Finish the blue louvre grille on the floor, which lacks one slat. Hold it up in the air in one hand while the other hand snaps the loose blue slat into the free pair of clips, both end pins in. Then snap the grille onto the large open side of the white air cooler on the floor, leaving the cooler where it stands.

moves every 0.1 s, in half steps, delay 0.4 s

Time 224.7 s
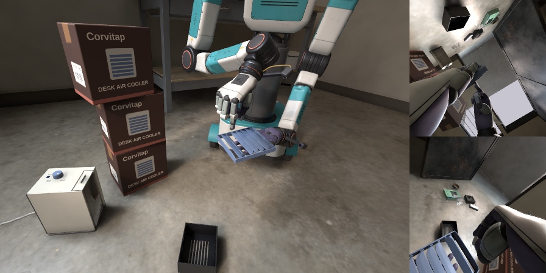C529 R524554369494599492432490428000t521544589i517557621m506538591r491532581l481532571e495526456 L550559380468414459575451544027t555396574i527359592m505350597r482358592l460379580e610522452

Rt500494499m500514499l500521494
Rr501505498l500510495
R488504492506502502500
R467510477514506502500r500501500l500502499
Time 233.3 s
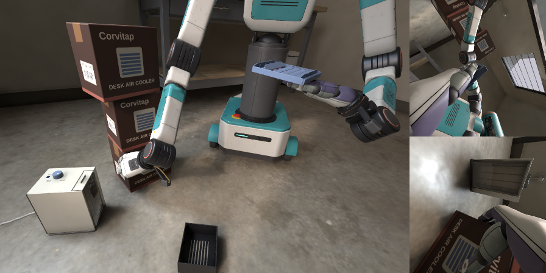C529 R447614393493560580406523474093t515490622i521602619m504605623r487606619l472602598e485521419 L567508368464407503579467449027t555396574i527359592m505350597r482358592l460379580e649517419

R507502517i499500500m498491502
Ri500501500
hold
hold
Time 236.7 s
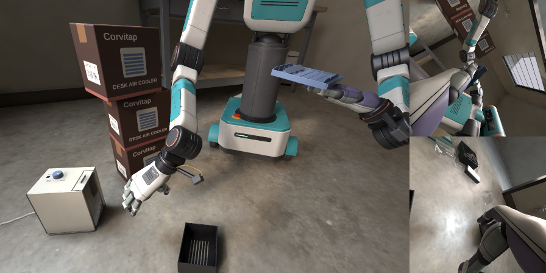C529 R467610349485595529424508435090t515490622i521595622m504595623r488594619l472596601e488523424 L578509364464407504578468446027t555396574i527359592m505350597r482358592l460379580e653514415

R537480461471482491500t500511500i500489500m500495500r500495500l500495502
R539476462471482491500t500510500i500489500m500496500r500497500l500503499
R539474465471482491500t500509500i500497500l500502499
R542470467471482491500t499509500i500496500l500499500
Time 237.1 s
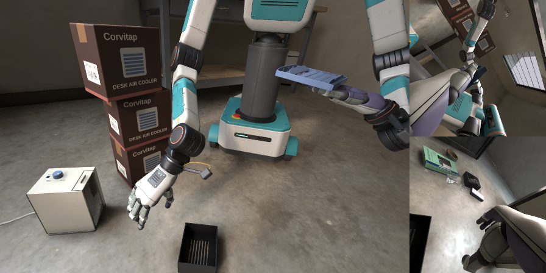C529 R474608337489599506435497424068t515502622i521589623m504582623r488580619l472592603e487523427 L580509363465407504578468446027t555396574i527359592m505350597r482358592l460379580e654514415

R545468470472480489500t500503500i500496500m500497500l500493502
R546466474472480489500t501520495i500485498m500493498l500491503
R545464476472480489500t500498500i500499500m499500500l500505499
R547460477472480489500t500498500l500505499
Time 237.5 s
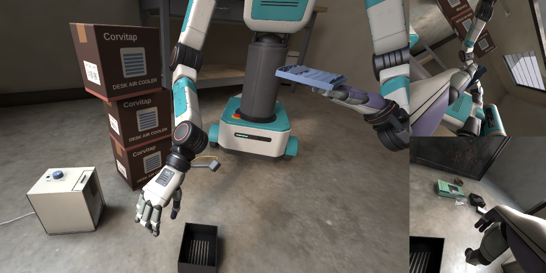C529 R483603328497598483445484418046t516514622i521576623m505575623r488576620l472591604e486524430 L580509363465407504578468446027t555396574i527359592m505350597r482358592l460379580e654514415

R547458483474480490500t499493502l500492502
R547456488474480490500m500502500
R546454493474480490500
R546452496474480490500
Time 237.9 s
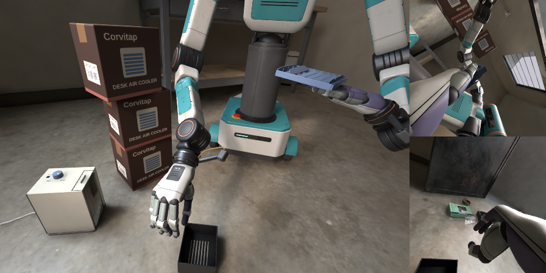C529 R493596321509593463456470415026t516528620i521567622m504570622r488575620l472584606e488525433 L580509363465407504578468446027t555396574i527359592m505350597r482358592l460379580e654514415

R547450498474480490500
R546448503474478490500
R542446507474478490500e532504518
R540446511475478489500
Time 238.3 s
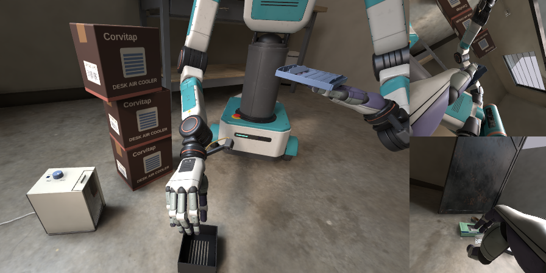C529 R504586318522583448466456417039t515520622i521574623m504574623r488575620l472577607e493526438 L580509363465407504578468446027t555396574i527359592m505350597r482358592l460379580e654514415

R542444516475478489500
R538444520474476490500
R537442524474476490500
R536444529477476490500
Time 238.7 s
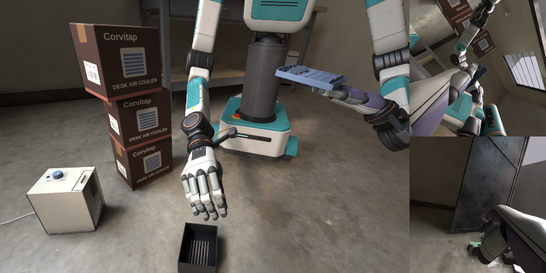C529 R515574318537569438476442422039t515520622i521574623m504574623r488575620l472577607e499528442 L580509363465407504578468446027t555396574i527359592m505350597r482358592l460379580e654514415

R536444532477476490500
R535446536475476492500
R534446540477474493500
R533448545478474492500e465494512
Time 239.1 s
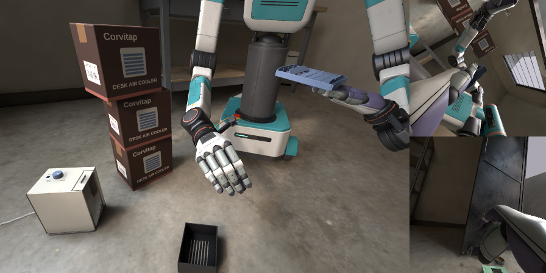C529 R524561322553553434484430431039t515520622i521574623m504574623r488575620l472577607e502528446 L580509363465407504578468446027t555396574i527359592m505350597r482358592l460379580e654514415

R530450548478474492500e455492511
R526452552478474492500e467494511
R526454555478474492500
R527454558477472493500
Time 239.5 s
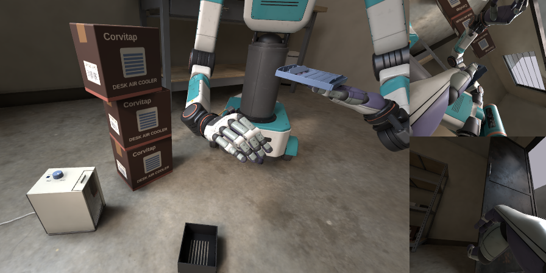C529 R533547331569536438493418443039t515520622i521574623m504574623r488575620l472577607e497527450 L580509363465407504578468446027t555396574i527359592m505350597r482358592l460379580e654514415

R522458559478472494500
R520460562478472494500
R519464567478472494500
R514466568478472494500
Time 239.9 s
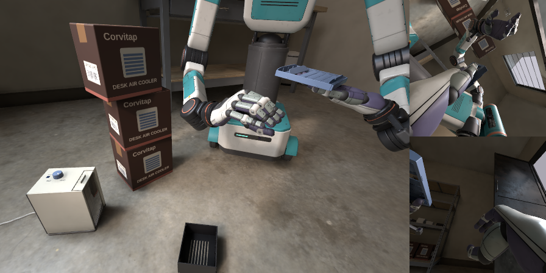C529 R539537342581524446497411455039t515520622i521574623m504574623r488575620l472577607e493526452 L580509363465407504578468446027t555396574i527359592m505350597r482358592l460379580e654514415

R512468569480472496500
R509470569480472496500e486494509
R506476569480472496500
R505480561484476497500
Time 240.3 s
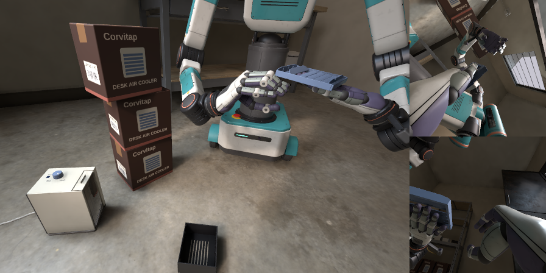C529 R544527358592512463501404472039t515520622i521574623m504574623r488575620l472577607e487524456 L580509363465407504578468446027t555396574i527359592m505350597r482358592l460379580e654514415

R503484551487480497500
R503488540489484498500
R502492528493488499500
R501494517496492499500
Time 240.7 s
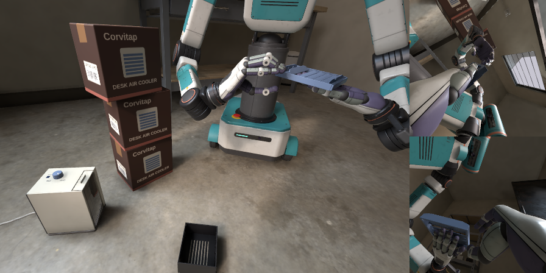C529 R546521372598505480502401486039t515520622i521574623m504574623r488575620l472577607e484523457 L580509363465407504578468446027t555396574i527359592m505350597r482358592l460379580e654514415

hold
R500498500
hold
hold
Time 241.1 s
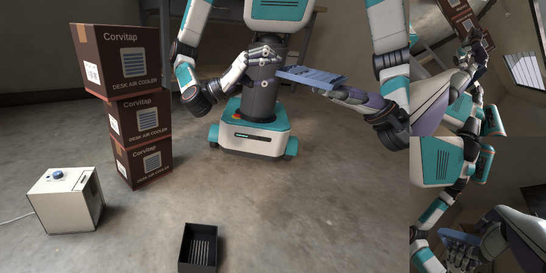C529 R547519382600503491502400494039t515520622i521574623m504574623r488575620l472577607e481522459 L580509363465407504578468446027t555396574i527359592m505350597r482358592l460379580e654514415

R520498499502500501500
R537496498500500503500
R542496497500500503500
R542498497
R537500498
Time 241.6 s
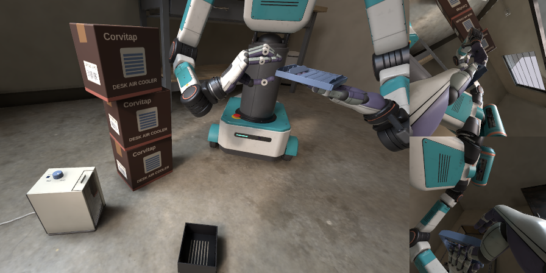C529 R547518383600502493502400495039t515520622i521574623m504574623r488575620l472577607e481522458 L580509363465407504578468446027t555396574i527359592m505350597r482358592l460379580e654514415

R527500500
R514500499
hold
hold
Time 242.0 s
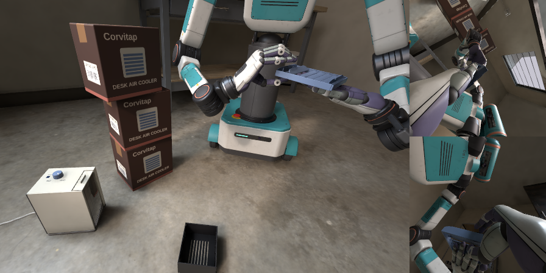C529 R557518382600504493503400494039t515520622i521574623m504574623r488575620l472577607e486523457 L580509363465407504578468446027t555396574i527359592m505350597r482358592l460379580e654514415

Rt500502500i500498500m500498500r500498500l500498500
Rt500505500i500495500m500495500r500495500l500494500
Rt500505500i500495500r500495500l500495500
Rt500505500i500495500m500495500r500495500l500494500
Rt500505500i500494500m500495500r500495500l500493500
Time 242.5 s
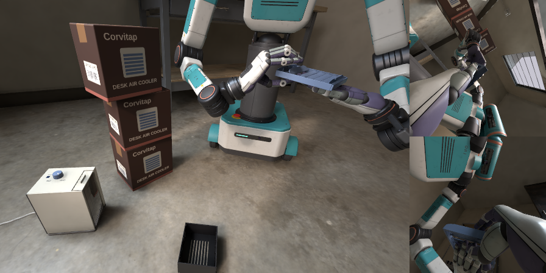C529 R559518382600504493503400494039t515521622i521574623m504574623r488575620l472576607e487524457 L580509363465407504578468446027t555396574i527359592m505350597r482358592l460379580e654514415

Rt500504500i500495500m500495500r500495500
R502498501t500505500i500494499m500495500r500495500l500494500
Rt500505500i500494499m500495500r500495500
Rt500505500m500495500r500495500l500496500
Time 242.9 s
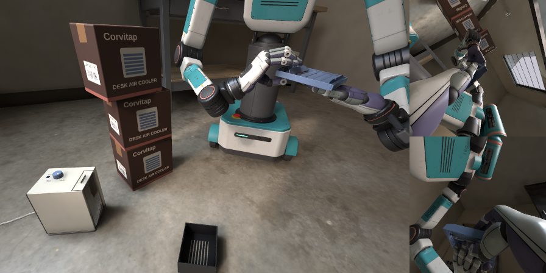C529 R559518382600504493504400494027t515526622i521568623m504568623r488569619l472570608e487524457 L580509363465407504578468446027t555396574i527359592m505350597r482358592l460379580e654514415

Rt500505500i500498500m500495500r500495500l500497500
Rt500505500i500499500m500495500r500495500l500497500
Rt500505500i500496499m500495500r500495500l500497500
Rt500505500m500495500r500495500l500497500
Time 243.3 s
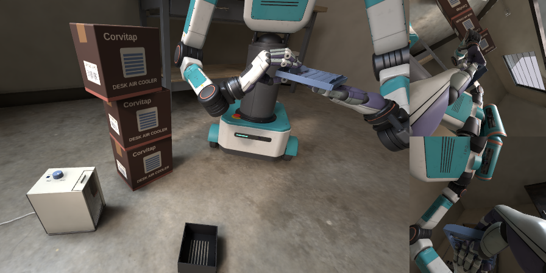C529 R559518382600504493504400494015t515532622i521561622m504562623r488563620l472563608e487524457 L580509363465407504578468446027t555396574i527359592m505350597r482358592l460379580e654514415

Rt500500499i500496499m500500499r500495500l500497500 Lr501500500
Rm500500499r500496500l500496499 Lt502501500
Ri500498499l500496499 Lt500499500
Ri500497500
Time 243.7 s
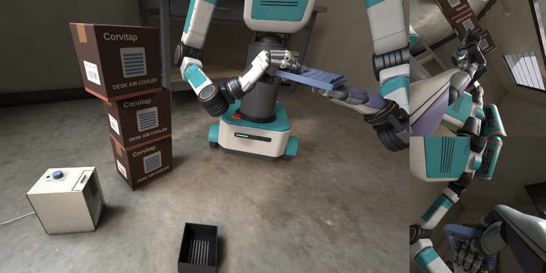C529 R559518382600504493504400494006t515536623i521557621m504557624r488556620l472559608e487524457 L580509363465407504578468446027t555396574i527359592m505350597r482358592l460379580e654514415

Ri500498500l500500501
Ri500505501
Ri500502501
Ri500498499l500499500
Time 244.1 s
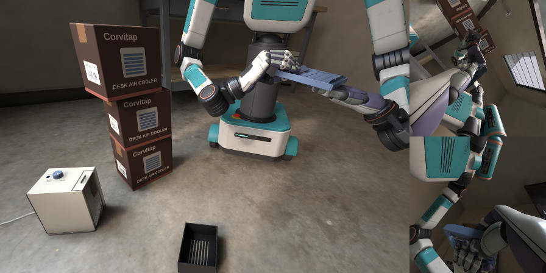C529 R559518382600504493504400494006t515535622i521554621m504558623r488552620l472554607e487524457 L580509363465407504578468446026t556396574i527359592m505350597r483358592l460379580e654514415

Rt500504499i500498499r500499500l500498500
Rt501511497i500495499m500497499
Rt502518493i499492498m501495498
Rt502521490i499489496m501493497
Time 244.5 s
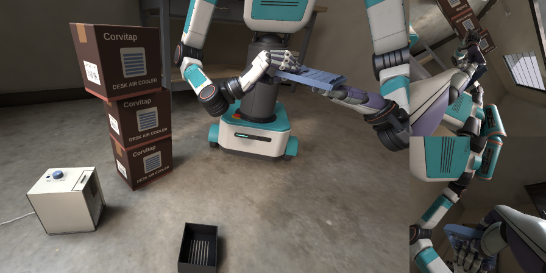C529 R559518382600504493504400494007t515535622i521556621m504558623r488552620l472555607e487524457 L580509363465407504578468446026t556396574i527359592m505350597r483358592l460379580e654514415

Rt502520491
Ri499489496m500492497r500499500l500499500
hold
hold
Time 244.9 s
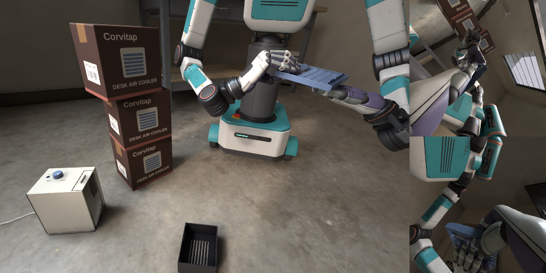C529 R559518382600504493504400494001t515539621i521553621m504557623r488551620l472553607e487524457 L580509363465407504578468446026t556396574i527359592m505350597r483358592l460379580e654514415

Rt503520491
hold
Lt500500501
hold
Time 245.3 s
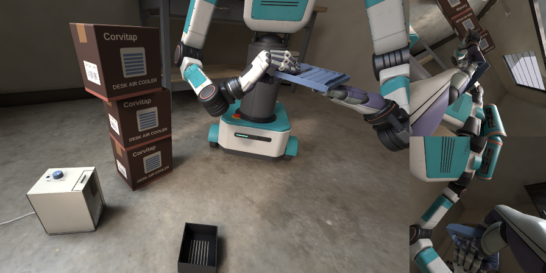C529 R559518382600504493504400494001t515539621i520553620m503556623r488551620l473552607e487524457 L580509363465407504578468446026t556396574i527359592m505350597r483358592l460379580e654514415

L500500500t500501501
L500504500t497499500
L499506502t495498500
L500508503
L500512503t501500500
L502516501
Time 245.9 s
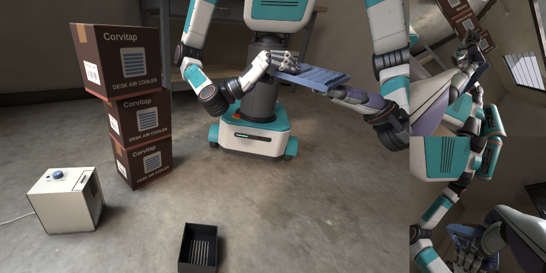C529 R559518382600504493504400494001t515539621i520553620m503556623r488550620l473552607e487524457 L580510363465407504578468446027t557397575i527359592m505350597r483358592l460379580e654514415

L504518498t501500500
L507526495t501500500
L511534491t501500500
L515534486
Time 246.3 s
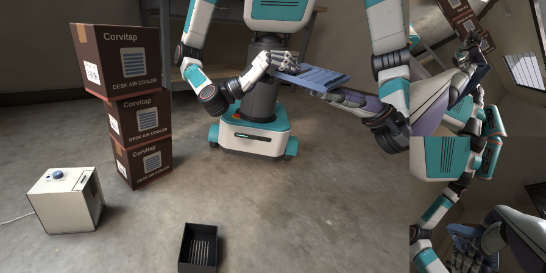C529 R559518382600504493504400494001t515539621i520553620m503556623r488550620l473552607e487524457 L580512363465407504578468446026t554395575i527359592m505350597r483358592l460379580e653514414

L516532485t502501500
L517532483t499500500
L519530482t499500500
L517524483
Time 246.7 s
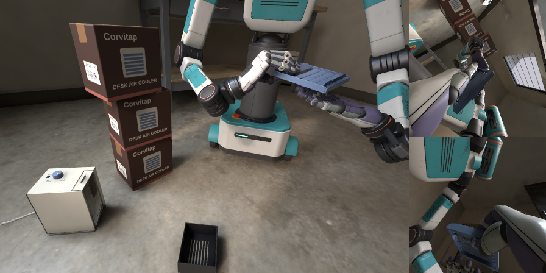C529 R559518382600504493504400494001t515539621i520553620m503556623r488550620l473552607e487524457 L582519362465407504578468446026t556396574i527359592m505350597r483358592l460379580e650516413

L513520488
hold
Rt502519492m501494497 L501502498
hold
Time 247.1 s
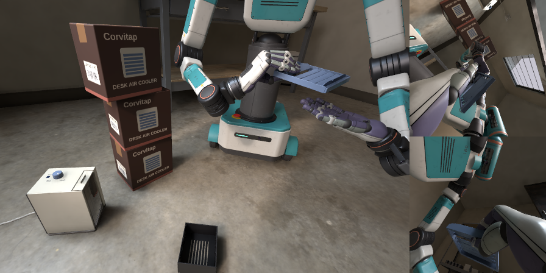C529 R559518382600504493504400494001t515539621i520553620m503556623r488550620l473552607e487524457 L586525358465407504578468446026t555396574i527359592m505350597r483358592l460379580e647517408

hold
R484500476500508497500
R465500448501516493500
R454500434501522490500e520508477
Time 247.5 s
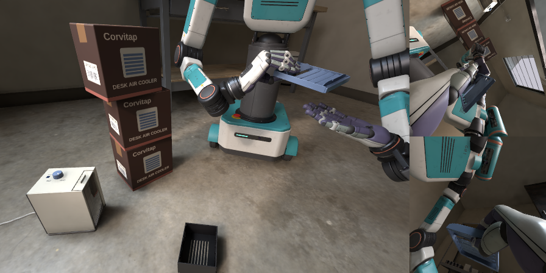C529 R559518382600504493504400494001t515539621i520553620m504556623r488550620l473552607e487524457 L588528357465407504578468446027t556396574i527359592m505350597r483358592l460379580e646517406

R450500427501526487500e525510477
R444500424501528487500e521508473
R440498426501528487500e517506472
R437498432501528487500e517506472
